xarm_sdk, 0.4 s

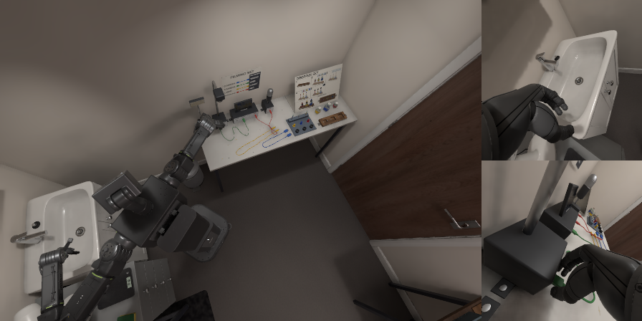R 198 -750 869, 5 -7 -100, -68 -73 2, 25, tips 10 20 104, 20 57 105, 4 58 106, -8 35 48, -18 35 44. L 364 383 1073, -18 -7 -98, -92 -33 19, 26, tips 13 -20 104, 20 -59 105, 5 -59 105, -9 -34 56, -18 -33 50. Base. Camera -374 -70 2239, 19 -34 -92, -87 -50 1
right.set_servo_cartesian([197.7, -749.9, 868.8, 179.0, -4.9, -42.8])
right.set_gripper_position(262)
right.move_thumb(9.9, 19.9, 104.3)
right.move_index(20.3, 57.0, 105.3)
right.move_middle(4.4, 57.7, 105.8)
right.move_ring(-8.0, 35.0, 48.2)
right.move_little(-18.2, 34.6, 43.8)
left.set_servo_cartesian([364.0, 383.3, 1073.0, 168.8, 0.0, -70.3])
left.set_gripper_position(275)
left.move_thumb(12.6, -20.1, 104.1)
left.move_index(20.1, -58.8, 105.1)
left.move_middle(5.1, -58.8, 104.9)
left.move_ring(-8.6, -33.9, 55.5)
left.move_little(-18.2, -32.5, 50.2)
base.move(0.0, 0.0, 0.0)

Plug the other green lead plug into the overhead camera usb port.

right.set_servo_cartesian([188.5, -741.3, 900.8, 179.1, -4.9, -42.8])
right.set_gripper_position(319)
right.move_thumb(12.2, 17.8, 104.3)
right.move_index(20.2, 61.0, 105.2)
right.move_middle(5.4, 60.7, 104.9)
right.move_ring(-8.0, 33.6, 52.7)
right.move_little(-17.7, 32.7, 46.8)
left.set_servo_cartesian([363.9, 383.1, 1073.1, 168.8, 0.0, -70.3])
left.set_gripper_position(279)
left.move_thumb(12.6, -19.5, 104.2)
left.move_index(20.1, -58.8, 104.8)
left.move_middle(5.0, -58.7, 104.9)
left.move_little(-18.0, -32.5, 50.3)
